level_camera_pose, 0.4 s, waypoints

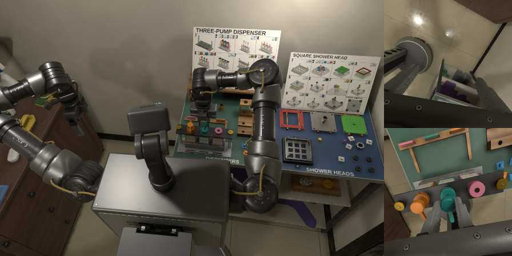R -1 1019 764, 0 100 0, 99 0 -16, 27. L -497 891 698, 0 100 0, -5 0 100, 110. Base. Camera 2057, -4 81 59, 100 6 0
R500755441500600500599500484027 L376723425500600500495500600110 B500500500

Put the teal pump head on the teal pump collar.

R500758441500600500599500484021
